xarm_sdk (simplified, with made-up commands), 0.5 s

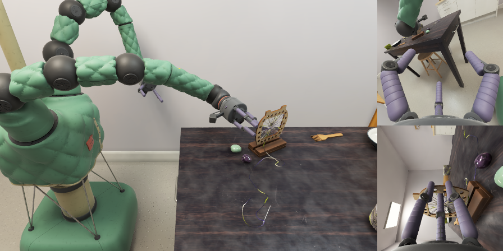R 798 -189 839, 48 -87 -6, -48 -21 -85, 27. L 432 185 780, 47 -88 -11, -88 -47 4, 102. Camera 590 -854 1293, -1 83 -55, 100 1 -1
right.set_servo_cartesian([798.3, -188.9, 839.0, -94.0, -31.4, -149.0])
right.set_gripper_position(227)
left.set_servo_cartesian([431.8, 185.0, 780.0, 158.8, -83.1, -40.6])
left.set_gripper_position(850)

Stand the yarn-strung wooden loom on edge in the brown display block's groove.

right.set_servo_cartesian([798.1, -190.2, 837.2, -94.2, -31.5, -149.0])
right.set_gripper_position(155)
left.set_servo_cartesian([431.9, 185.0, 779.9, 159.2, -83.1, -41.1])
